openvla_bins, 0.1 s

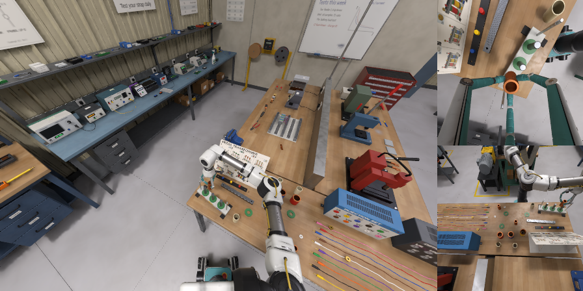R -58 273 1036, 1 69 73, -62 57 -53, 29, tips 0 -19 198, 20 11 199, -19 10 199. Base. Camera 1136, 0 -68 -73

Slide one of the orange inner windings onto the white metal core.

124 127 129 128 128 128 20 128 128 128 128 128 128 128 128 128 128 128 128
